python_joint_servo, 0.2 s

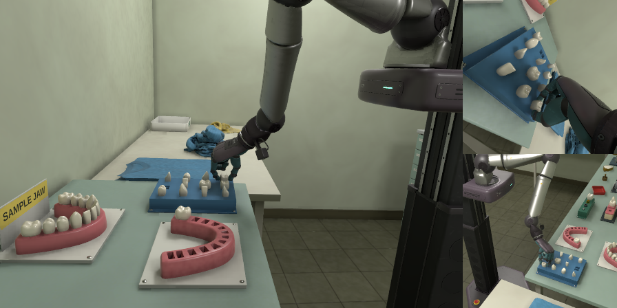R joints -22 83 -35 110 2 -40 15, 484 -159 50, 0 -45 -89, 100 -1 0, 12, tips 15 28 125, 15 65 126, 7 43 74, -10 40 66, -21 39 59. Torso joints 917. Base. Camera 529 755 352, -7 -97 -24, -100 6 4
arm.servo_j([-0.379, 1.452, -0.610, 1.927, 0.039, -0.700, 0.264])
arm.gripper.move(0.012)
arm.move_thumb(0.015, 0.028, 0.125)
arm.move_index(0.015, 0.065, 0.126)
arm.move_middle(0.007, 0.043, 0.074)
arm.move_ring(-0.010, 0.040, 0.066)
arm.move_little(-0.021, 0.039, 0.059)
torso.move(0.917)
base.move(0.000, 0.000, 0.000)

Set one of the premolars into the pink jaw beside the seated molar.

arm.servo_j([-0.379, 1.453, -0.610, 1.928, 0.039, -0.701, 0.264])
arm.gripper.move(0.000)
arm.move_thumb(0.015, 0.031, 0.124)
arm.move_index(0.015, 0.061, 0.126)
arm.move_middle(0.007, 0.044, 0.074)
arm.move_ring(-0.010, 0.040, 0.065)
